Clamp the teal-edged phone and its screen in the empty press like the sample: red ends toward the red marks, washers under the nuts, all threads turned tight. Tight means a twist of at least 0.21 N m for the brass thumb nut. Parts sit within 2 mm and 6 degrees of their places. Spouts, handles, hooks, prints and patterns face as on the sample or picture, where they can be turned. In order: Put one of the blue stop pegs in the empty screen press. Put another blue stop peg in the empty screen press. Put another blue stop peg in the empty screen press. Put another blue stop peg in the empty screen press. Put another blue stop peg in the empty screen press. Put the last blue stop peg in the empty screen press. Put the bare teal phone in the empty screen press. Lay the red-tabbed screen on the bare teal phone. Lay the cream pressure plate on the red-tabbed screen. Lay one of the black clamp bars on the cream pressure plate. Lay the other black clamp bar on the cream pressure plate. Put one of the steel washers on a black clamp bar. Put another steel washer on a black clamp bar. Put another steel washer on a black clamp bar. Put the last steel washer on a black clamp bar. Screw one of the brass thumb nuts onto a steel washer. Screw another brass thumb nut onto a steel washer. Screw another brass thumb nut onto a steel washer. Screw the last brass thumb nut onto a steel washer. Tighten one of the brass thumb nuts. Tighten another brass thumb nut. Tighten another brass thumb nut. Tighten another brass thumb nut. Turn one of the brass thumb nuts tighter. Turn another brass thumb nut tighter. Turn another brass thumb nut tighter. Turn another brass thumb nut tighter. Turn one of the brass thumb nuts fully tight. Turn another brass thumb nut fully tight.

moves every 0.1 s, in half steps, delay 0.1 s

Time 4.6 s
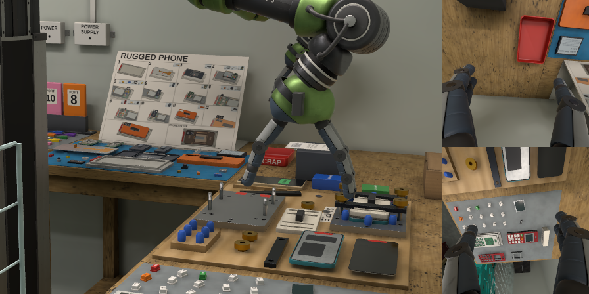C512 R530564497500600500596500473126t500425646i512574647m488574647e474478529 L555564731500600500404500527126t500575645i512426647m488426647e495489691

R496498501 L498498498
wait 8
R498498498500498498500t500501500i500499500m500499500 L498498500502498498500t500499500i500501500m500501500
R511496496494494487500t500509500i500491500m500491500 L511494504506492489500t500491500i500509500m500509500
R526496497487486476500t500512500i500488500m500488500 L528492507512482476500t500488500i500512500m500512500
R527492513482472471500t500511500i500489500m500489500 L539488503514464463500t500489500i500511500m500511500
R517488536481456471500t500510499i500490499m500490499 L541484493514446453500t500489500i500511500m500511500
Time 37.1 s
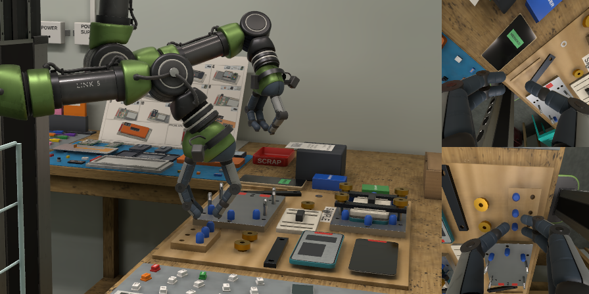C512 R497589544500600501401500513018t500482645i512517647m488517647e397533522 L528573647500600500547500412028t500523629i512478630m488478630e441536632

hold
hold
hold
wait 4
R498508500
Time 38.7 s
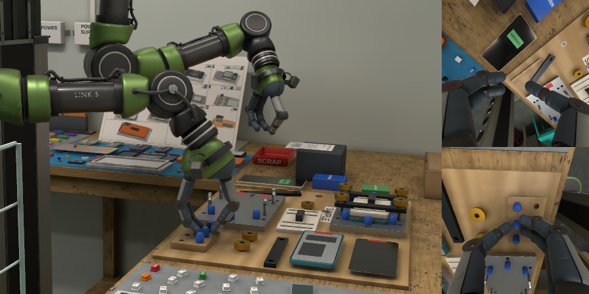C512 R497596542500600499401500514012t500485645i512514647m488514647e397533522 L528573647500600500547500412028t500523629i512478630m488478630e441536632

Rt500505500i500495500m500495500
Rt500505500i500495500m500495500
Rt500499500i500495500m500499500
Rt500503499i500498499m500498499
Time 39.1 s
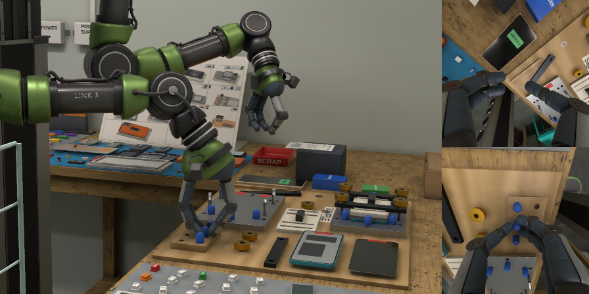C512 R497596542500600499401500514005t500488646i512510647m488510647e397533522 L528573647500600500547500412028t500523629i512478630m488478630e441536632

Rt500505497i500497498m500496498
R498494498i500499499m500497499
R498482500t500505498i500497499
R498462500t500504499m500497499
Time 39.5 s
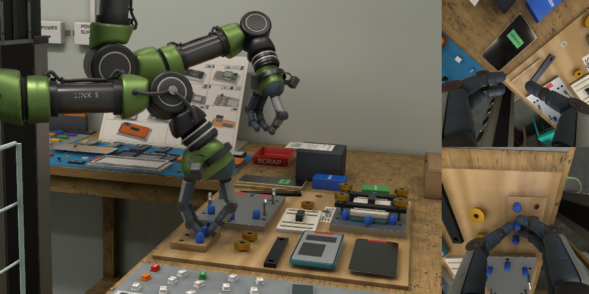C512 R497596542500600499401500514004t500489645i512510647m488510647e397533522 L528573647500600500547500412028t500523629i512478630m488478630e441536632

R498442500
R502434512
R505438532500502500500
R510456561500506500500
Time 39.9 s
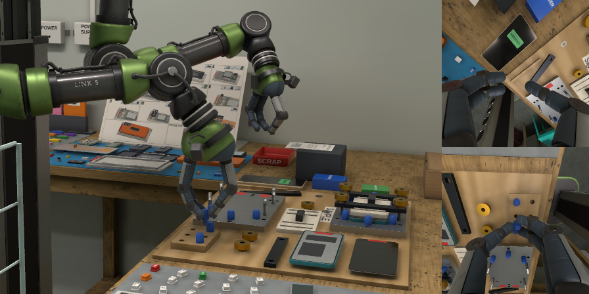C512 R497588542500600499401500514004t500489645i512510647m488510647e396532522 L528573647500600500547500412028t500523629i512478630m488478630e441536632

R515476593500512500500
R517490619500514500500
R521496632500516500500
R520498637502516500500
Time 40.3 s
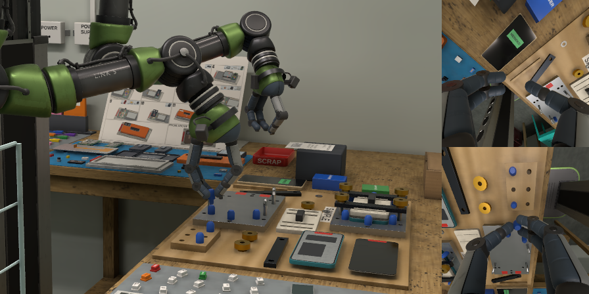C512 R500583558500600499402500520004t500489645i512510647m488510647e405535520 L528573647500600500547500412028t500523629i512478630m488478630e441536632

R520500639502516500500
R520500639502516500500
R520498639500516500500i500495498m500496498
R520498635500514500500
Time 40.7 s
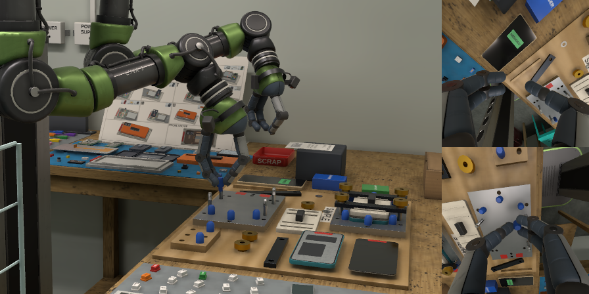C512 R503583578500600499404500528004t500489645i512510647m488510647e421537528 L528573647500600500547500412028t500523629i512478630m488478630e441536632

R519498631500514500500
R516510613502512500500
R512528585502510500500
R506542552
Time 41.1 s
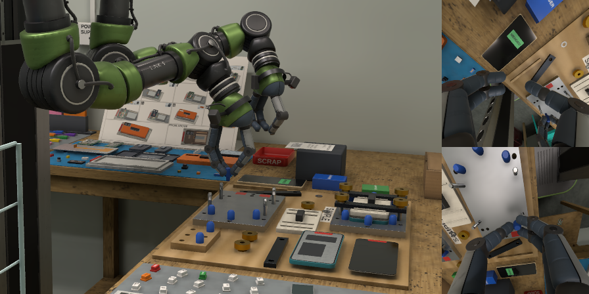C512 R507584603500600499407501537004t500489646i512510647m488510647e434535542 L528573647500600500547500412028t500523629i512478630m488478630e441536632

R502546524t500505498
R499536506
R498522500
Rm500496499
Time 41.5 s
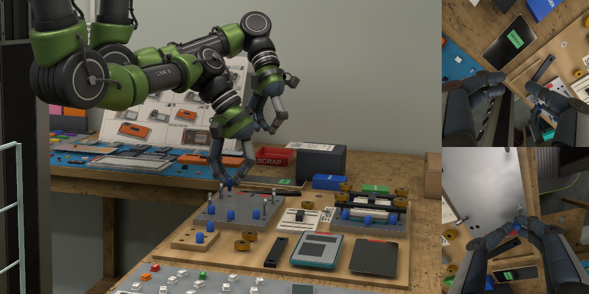C512 R508591607500600499408500539004t500489645i512510647m488510647e437534547 L528573647500600500547500412028t500523629i512478630m488478630e441536632

hold
hold
hold
hold
hold
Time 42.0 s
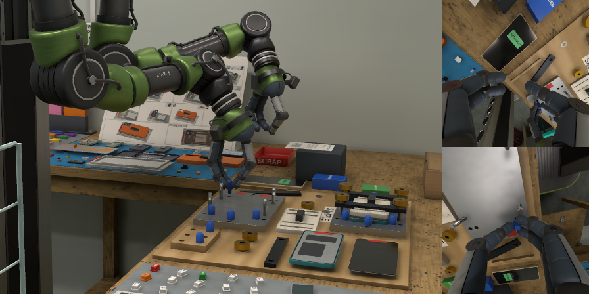C512 R508592607500600500408500539004t500489645i512510647m488510647e437534547 L528573647500600500547500412028t500523629i512478630m488478630e441536632

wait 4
R495498497
hold
hold
R498498498
hold
hold
R498506498500502500500
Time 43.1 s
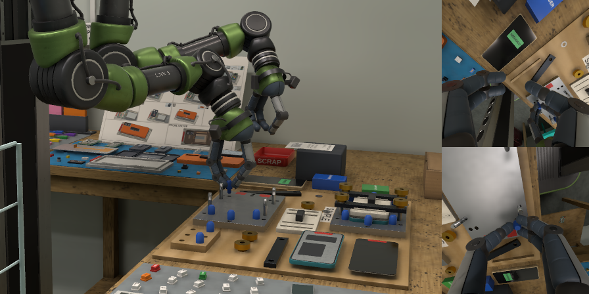C512 R508592607500600500408500538004t500489645i512510647m488510647e437534547 L528573647500600500547500412028t500523629i512478630m488478630e441536632

R498514498
R498520498
R498520498
R498514498
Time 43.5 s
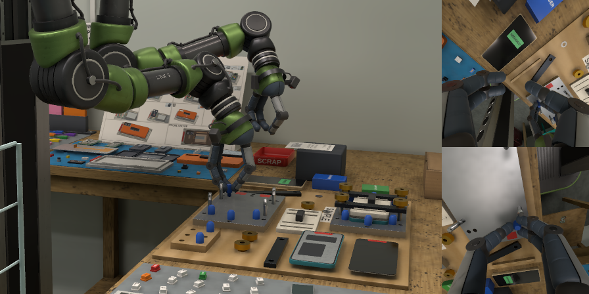C512 R508594607500600499408500539004t500489645i512510647m488510647e437534547 L528573647500600500547500412028t500523629i512478630m488478630e441536632

hold
R498502498
hold
hold
hold
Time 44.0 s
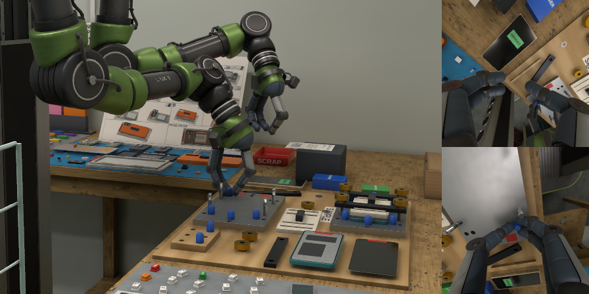C512 R508596607500600500408500539004t500489645i512510647m488510647e437534547 L528573647500600500547500412028t500523629i512478630m488478630e441536632

R498498498t500504499i500497499m500497499
R498496498t500499499i500501499m500501499
Rt500495500i500505500m500505500
Rt500493500i500507500m500506500
Rt500494500i500507500m500507500
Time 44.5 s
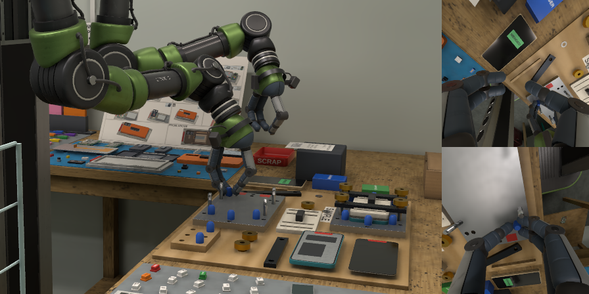C512 R508595607500600499408500539009t500487645i512512647m488512647e437534547 L528573647500600500547500412028t500523629i512478630m488478630e441536632

R498494498i500504500m500504500
R498488498t500499500
R498476498
R498460500
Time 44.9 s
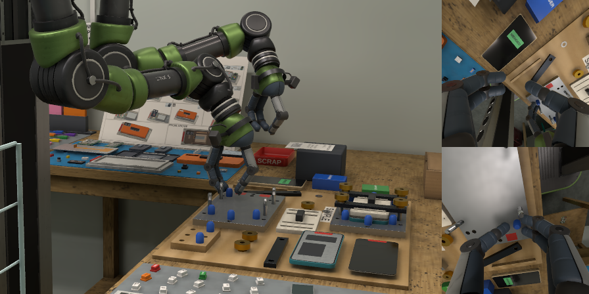C512 R508594607500600499408500539018t500482645i512517647m488517647e437534547 L528573647500600500547500412028t500523629i512478630m488478630e441536632

R497446496
R495450483
R492464463
R485482430
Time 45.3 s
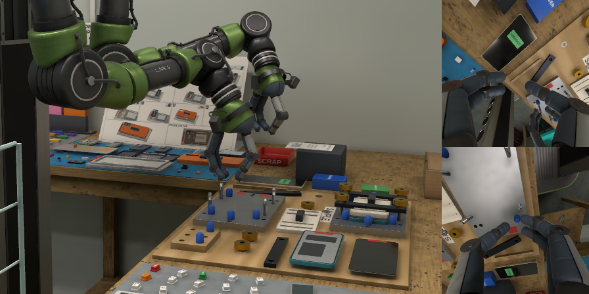C512 R508587606500600500408500539018t500482645i512517647m488517647e437534546 L528573647500600500547500412028t500523629i512478630m488478630e441536632

R480494400
R474500379
R475502368
R472504365500500500500
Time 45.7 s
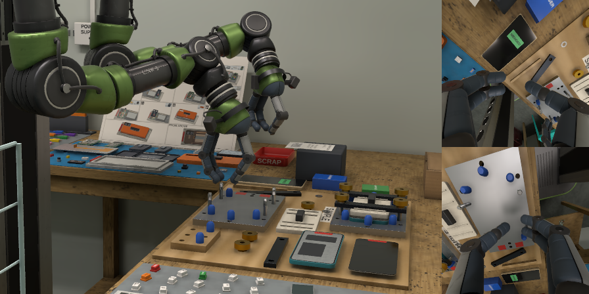C512 R505586590500600500408500539018t500482645i512517647m488517647e430536537 L528573647500600500547500412028t500523629i512478630m488478630e441536632

R474504364
R472504365
R472504365
R472504365
